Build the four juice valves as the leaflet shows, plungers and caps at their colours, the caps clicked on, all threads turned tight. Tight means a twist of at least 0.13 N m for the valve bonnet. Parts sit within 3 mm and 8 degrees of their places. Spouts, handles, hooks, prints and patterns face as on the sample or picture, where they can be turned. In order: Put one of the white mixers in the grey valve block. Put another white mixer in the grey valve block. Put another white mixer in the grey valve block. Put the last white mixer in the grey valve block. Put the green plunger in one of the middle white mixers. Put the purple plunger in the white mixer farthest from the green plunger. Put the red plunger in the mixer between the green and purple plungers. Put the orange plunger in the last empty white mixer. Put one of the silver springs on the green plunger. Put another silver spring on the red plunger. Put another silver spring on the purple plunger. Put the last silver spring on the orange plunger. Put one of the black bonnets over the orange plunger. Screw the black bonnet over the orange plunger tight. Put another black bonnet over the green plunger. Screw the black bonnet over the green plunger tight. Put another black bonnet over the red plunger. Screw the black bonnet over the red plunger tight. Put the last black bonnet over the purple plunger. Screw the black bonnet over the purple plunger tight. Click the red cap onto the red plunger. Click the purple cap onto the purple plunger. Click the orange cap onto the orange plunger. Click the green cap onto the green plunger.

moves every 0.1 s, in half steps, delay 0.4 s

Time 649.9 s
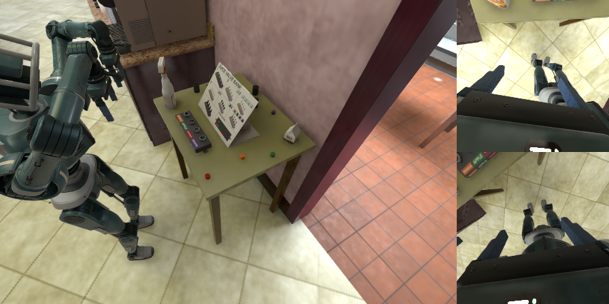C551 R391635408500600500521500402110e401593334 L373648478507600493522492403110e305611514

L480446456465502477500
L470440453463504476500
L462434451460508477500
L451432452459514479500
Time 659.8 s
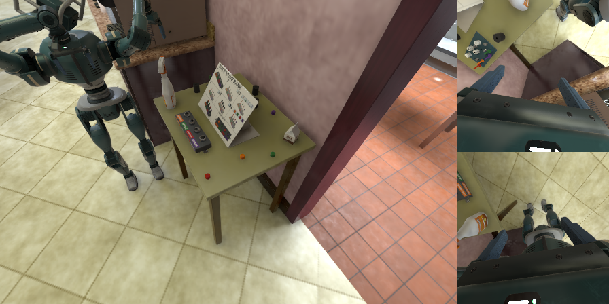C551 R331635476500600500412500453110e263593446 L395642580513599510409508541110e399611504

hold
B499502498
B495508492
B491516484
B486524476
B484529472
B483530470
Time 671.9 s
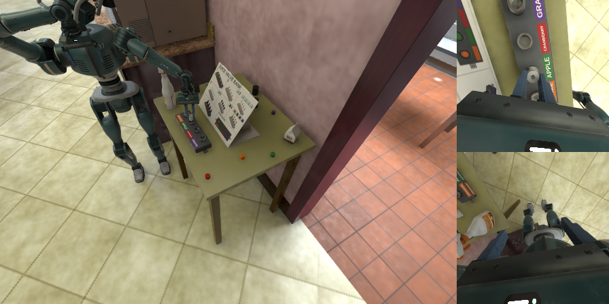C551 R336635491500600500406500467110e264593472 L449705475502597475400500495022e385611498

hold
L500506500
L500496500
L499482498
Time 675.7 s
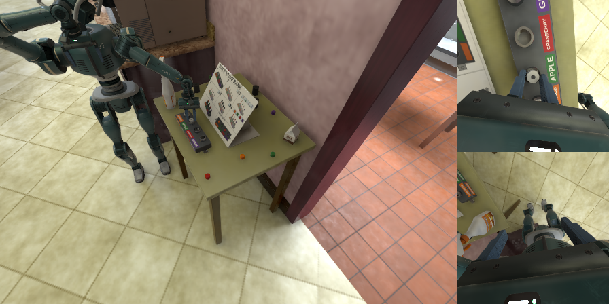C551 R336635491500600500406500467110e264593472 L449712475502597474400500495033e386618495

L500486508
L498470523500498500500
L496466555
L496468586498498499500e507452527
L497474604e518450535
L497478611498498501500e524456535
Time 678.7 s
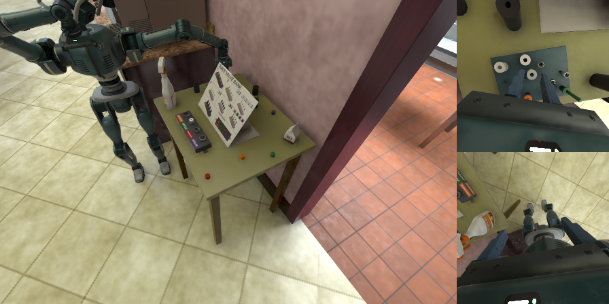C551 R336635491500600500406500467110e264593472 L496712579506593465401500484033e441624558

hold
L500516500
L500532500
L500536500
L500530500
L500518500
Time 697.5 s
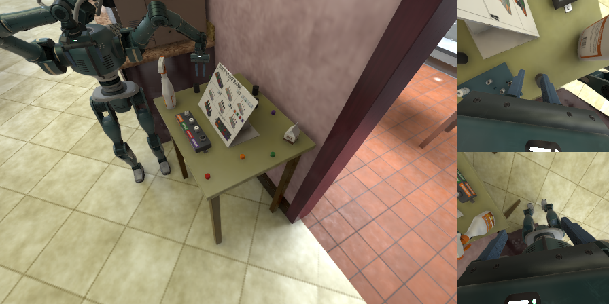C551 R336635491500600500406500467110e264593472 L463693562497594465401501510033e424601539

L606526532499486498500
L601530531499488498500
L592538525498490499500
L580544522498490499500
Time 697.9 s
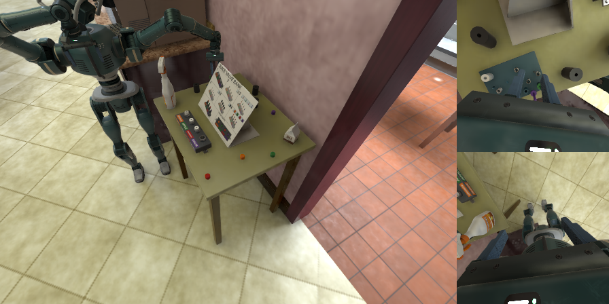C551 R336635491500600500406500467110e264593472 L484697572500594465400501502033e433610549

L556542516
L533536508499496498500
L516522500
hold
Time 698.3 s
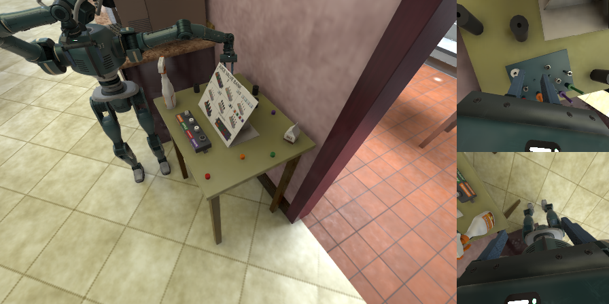C551 R336635491500600500406500467110e264593472 L505704579502594465400500494033e442628564

hold
hold
hold
hold
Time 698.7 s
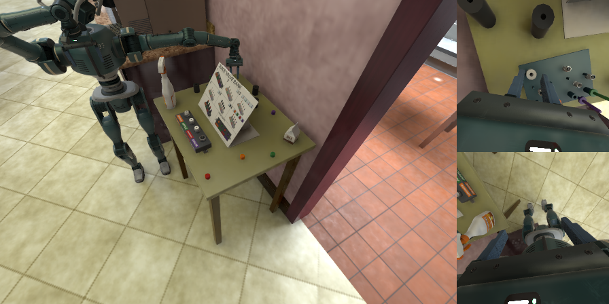C551 R336635491500600500406500467110e264593472 L513712582504593465400500491033e444641575

hold
L500516500
L500532500
L500536500
L500532500
L500518500
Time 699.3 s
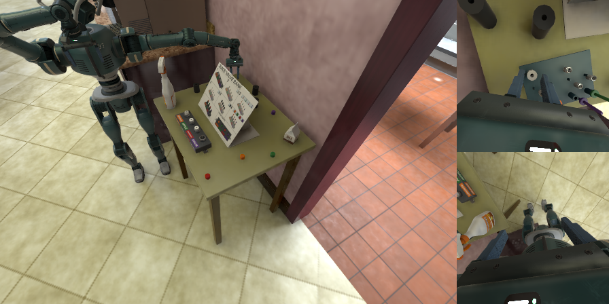C551 R336635491500600500406500467110e264593472 L513712581504593464400501491033e444641574

L500506500
hold
L500500500500500500487
hold
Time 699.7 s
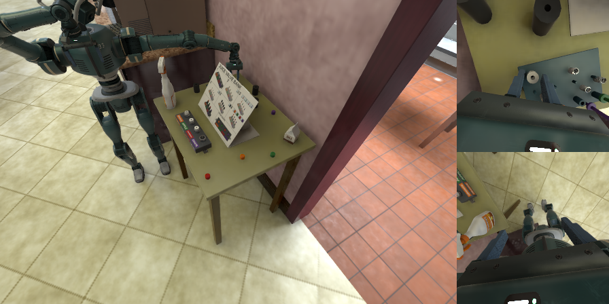C551 R336635491500600500406500467110e264593472 L513720581504593465400501491033e444646577

hold
L500500500500500500495
hold
hold
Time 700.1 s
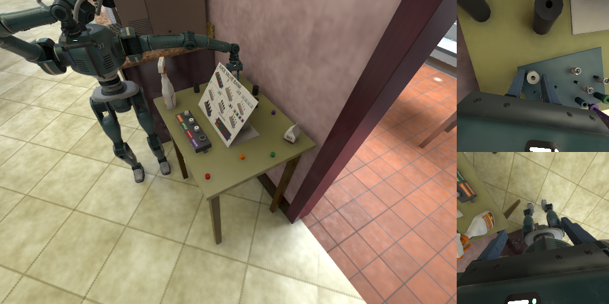C551 R336635491500600500406500467110e264593472 L513720581504593464400501491030e444646577

L498480501
L495458497
L480442487500498500500
L464434483
L451434478502496499500
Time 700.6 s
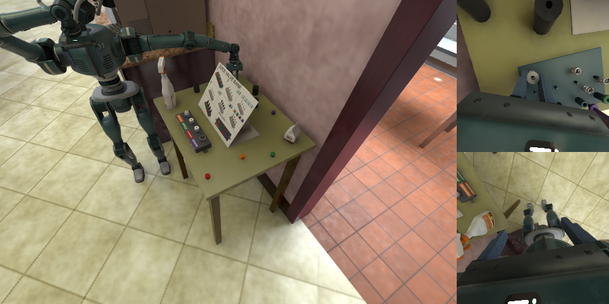C551 R336635491500600500406500467110e264593472 L513720581504593465400501491023e444646577

L430446469
L415456461501496502500
L405466455501494502500e452416430
L398476451501494502500
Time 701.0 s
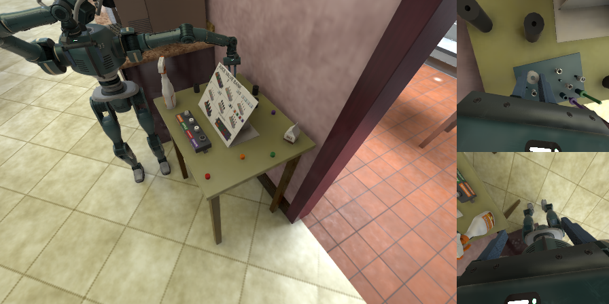C551 R336635491500600500406500467110e264593472 L508706578505593464401501489023e443632567

L393482450501496502500
L394486446501496502500
L397490439501494504500
L402494429501494504500
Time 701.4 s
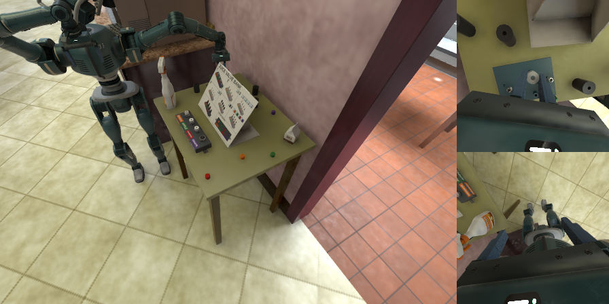C551 R336635491500600500406500467110e264593472 L487696569508593465401502484023e432608547

L414496418499494502500
L427496406499494502500
L443498397501492502500e419482437
L458498391501492502500e420492441
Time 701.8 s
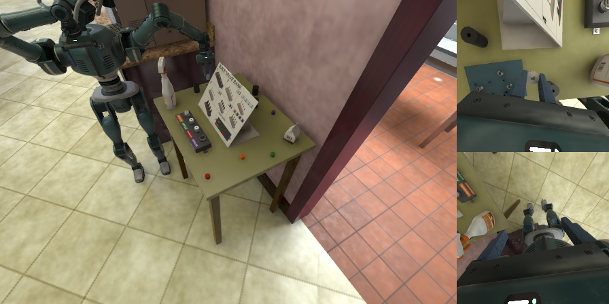C551 R336635491500600500406500467110e264593472 L467693558510593465402502479023e421599536

L475500384500492500500e425506444
L489502383500494500500
L501502382498494501500
L510504381498492501500
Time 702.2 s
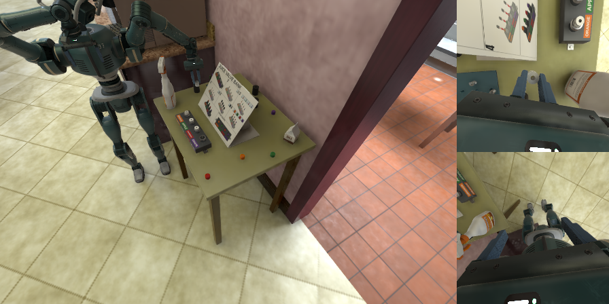C551 R336635491500600500406500467110e264593472 L452692533511593466404502473023e399593518

L518506383498494501500
L525506386498494501500
L530506386499494498500e490536472
L530506388499494498500
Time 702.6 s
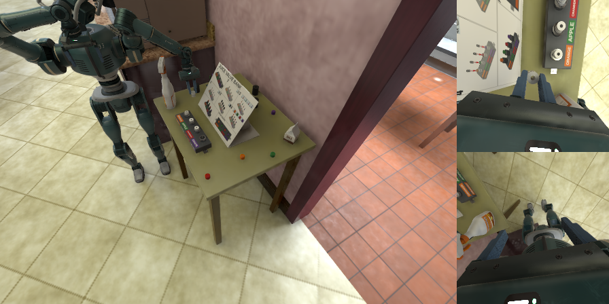C551 R336635491500600500406500467110e264593472 L451693507513593466405502468023e385598507

L531506390498494501500
L531508392498494501500
L530508395498494499500
L528510397499494498500
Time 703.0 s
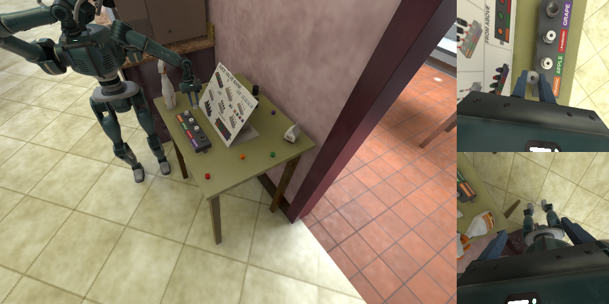C551 R336635491500600500406500467110e264593472 L457694481515593467407502464023e383607500

L530512403499494498500
L527514416498494499500
L521516440
L513512465
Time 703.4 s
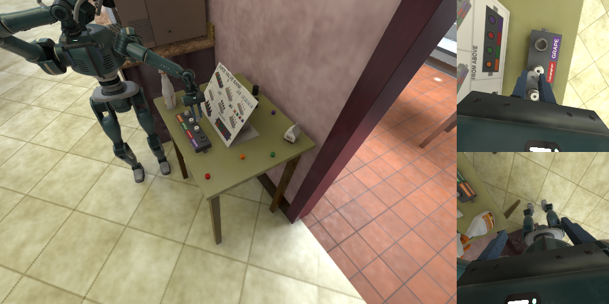C551 R336635491500600500406500467110e264593472 L462696458516593468408502460023e386619494

L509506487
L504500499500498500500
hold
hold
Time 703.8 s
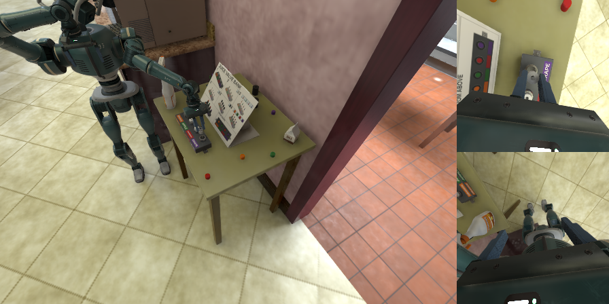C551 R336635491500600500406500467110e264593472 L466699444517593468410501457023e391628493

hold
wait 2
L500512500
L502524499
L502532499
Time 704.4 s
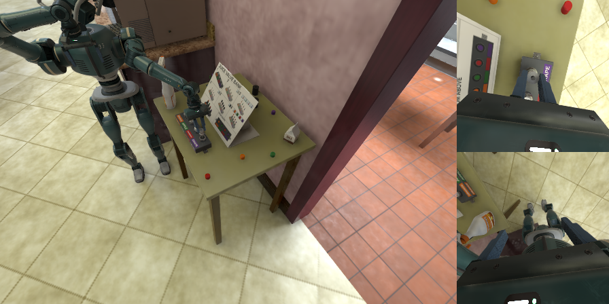C551 R336635491500600500406500467110e264593472 L466699443517593468410501457023e392630493

L500532500
L499526502
L501518502
hold
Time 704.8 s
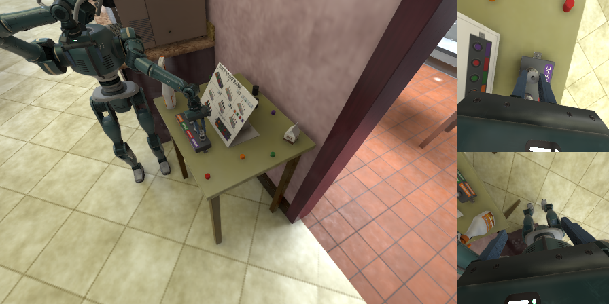C551 R336635491500600500406500467110e264593472 L466703443517593468410502457023e392631493

hold
hold
L500508500
L500516500
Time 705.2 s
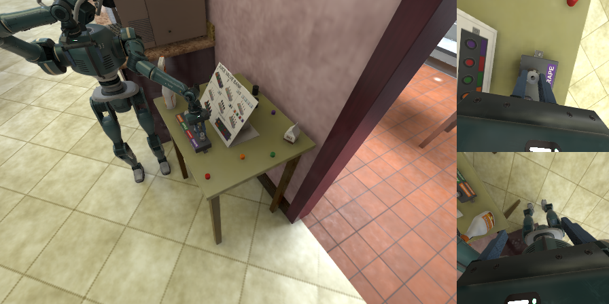C551 R336635491500600500406500467110e264593472 L466708443517593468410501457023e393634492

L500518500
L500512500500500500511
L500506500
hold
hold
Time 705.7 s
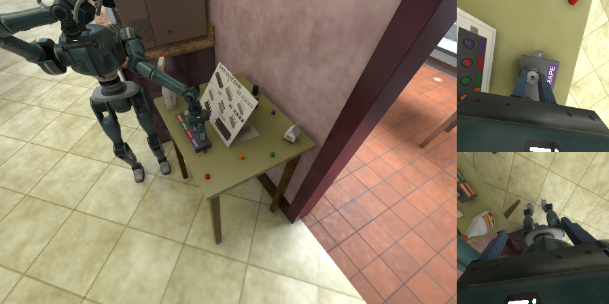C551 R336635491500600500406500467110e264593472 L466710443517593468410501457023e394636492

hold
hold
R482500494 L494488508e494480502
R460502488 L492474523
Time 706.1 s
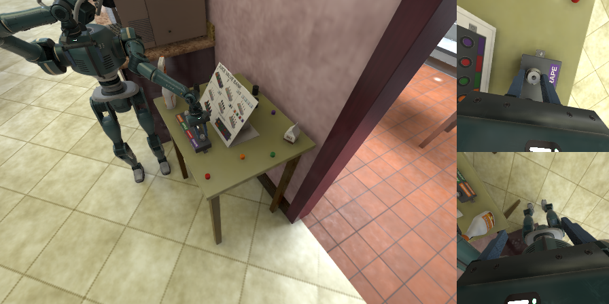C551 R336635492500600500406500467110e264593472 L467711443517593468410501456034e394636492

R435502482 L489464553502500499500
R420504478 L485464583502500499497
R410506474e411522493 L484466602502500501500
R408508475502500501500e408526498 L482472610
R411510476e413532501 L481474613502500501500
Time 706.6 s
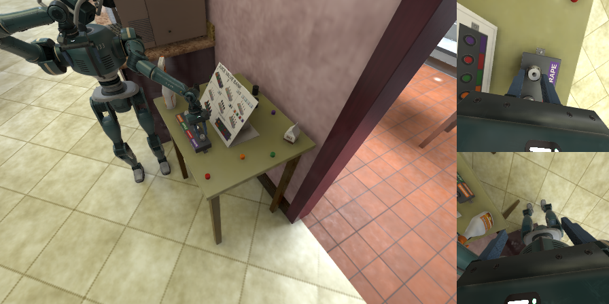C551 R330635490500600500406500467110e256595470 L466707447517593468410502457034e391629493

R419514476e420534503 L481476615504500501500
R439516481 L481478615505500503500
R462516490 L482478617503500503497e506450531
R484510496 L484478618502500501500e512452536
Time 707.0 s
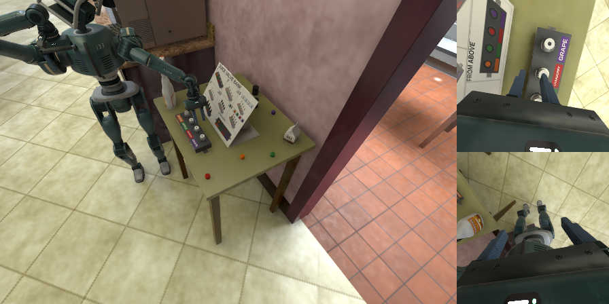C551 R313636485500600500406501467110e241599469 L463701467517593468410501457031e387618495

L484480618502500501500e516458535
R500500500 L487480620504500501500e522464536
L490482619505500503500e529466540
L492484618
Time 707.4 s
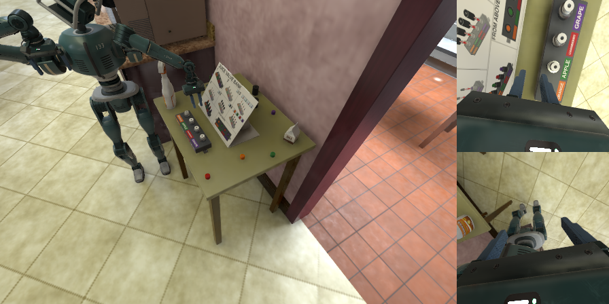C551 R298640481500600501406500467110e227606470 L458696495516594470410501457028e387604503

L497484619502500501496
L503486619502500501500
L509488618504500501495
L519492617504500501500e561492558
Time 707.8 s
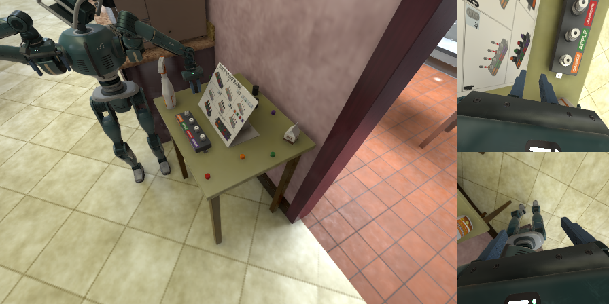C551 R298640481500600501406500467110e227606469 L456692518515595472410501457028e391598509

L531496614502500501500e568500567
L544506608502500501500e572512568
L552514600504500501497e573524565
L553530589e570532562
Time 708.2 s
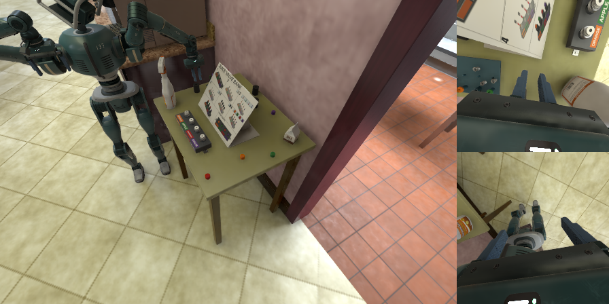C551 R298640481500600501406500467110e227606470 L456689548514595474410501457023e405593524

L545542575502500501500e562538560
R500500500 L529544546
L514540521
L503524505501498498500
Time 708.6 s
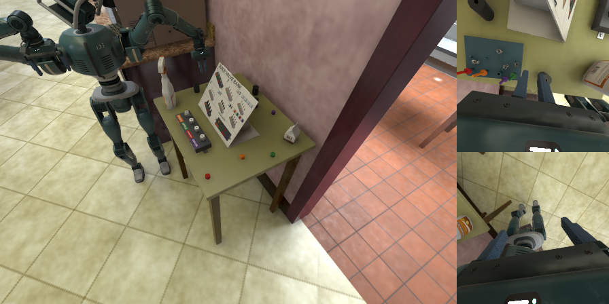C551 R298640481500600501406500467110e227606469 L466691571513596476410501457020e421597539

hold
hold
hold
hold
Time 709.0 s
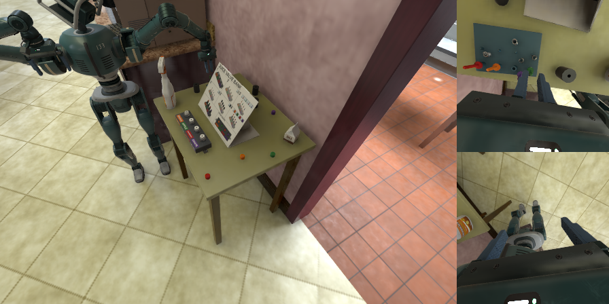C551 R299640481500600501406500467110e227606470 L471699580512596476410500457020e427603545

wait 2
L500514500
L501528502
L502536501
L500540500
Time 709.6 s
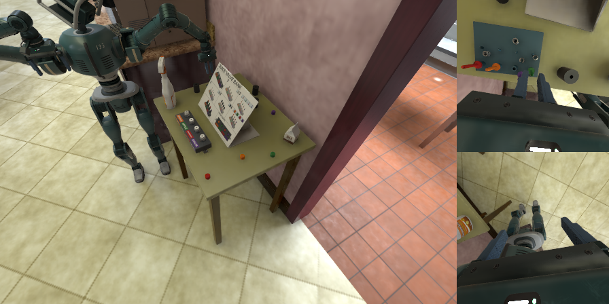C551 R298640481500600501406500467110e227606470 L471700580513596477410501457020e428603545

L500536500
L500528500
L500516500
hold
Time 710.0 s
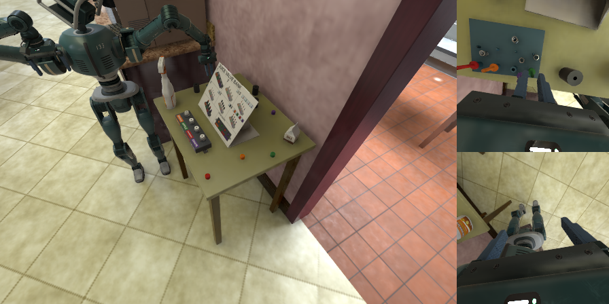C551 R298640481500600501406500467110e227606470 L472707580513596476410501457020e430606548

hold
L500498500500500500487
hold
hold
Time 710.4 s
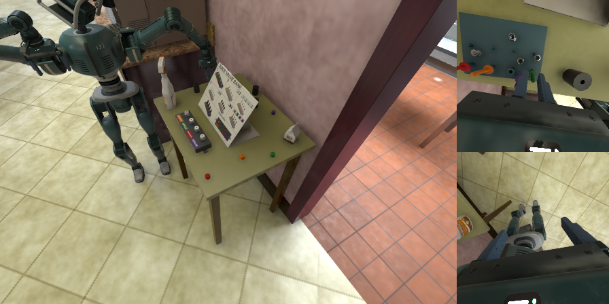C551 R298640481500600501406500467110e227606470 L472712580513596476410501457020e432608549

hold
hold
hold
L500480500500500500497
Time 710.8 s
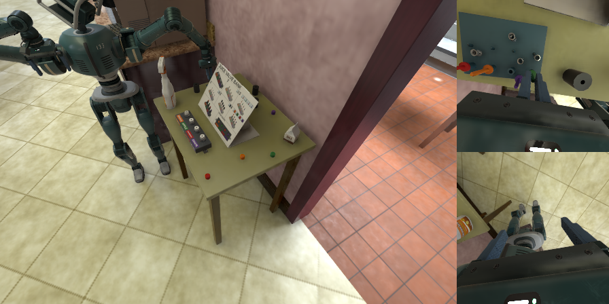C551 R298640481500600501406500467110e227606470 L472712580513596476410501457006e432608549

L499460496
L491454482
L480456464500500500507
L466464437
L454472413
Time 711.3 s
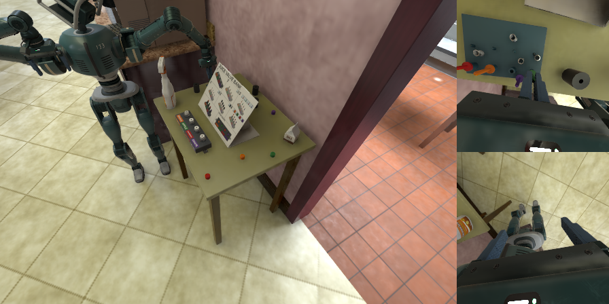C551 R299640481500600501406500467110e227606470 L472709580513596476410501457006e431607548

L448478400
L447482396e427470435
L451484395e421476438
L457484394e419486439
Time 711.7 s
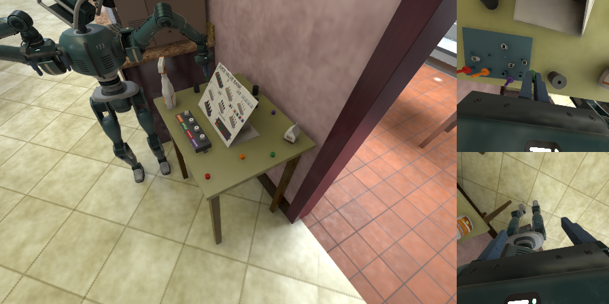C551 R299640481500600501406500467110e227606470 L465699567513596477410502456006e420598536

L464486390e417496439
L472486387e418504443
L480484387e422510450
L486484386e428516455
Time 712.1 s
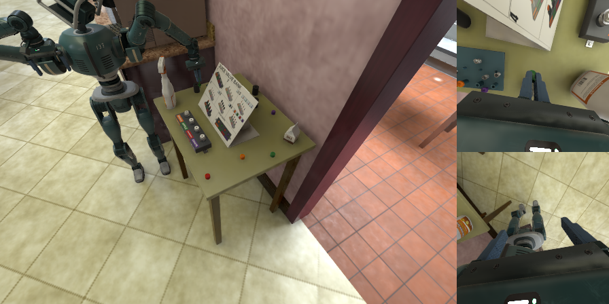C551 R298640481500600501406500467110e227606469 L455695546513596477410502456006e407594524

L492486384e438520461
L497486383e449524466
L502486385
L505488389
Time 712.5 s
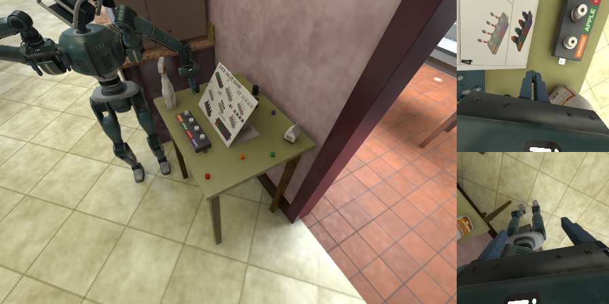C551 R298640481500600501406500467110e227606469 L449692521513596477410502456006e389595512

L504492393
L503496402
L503504427
L502512454
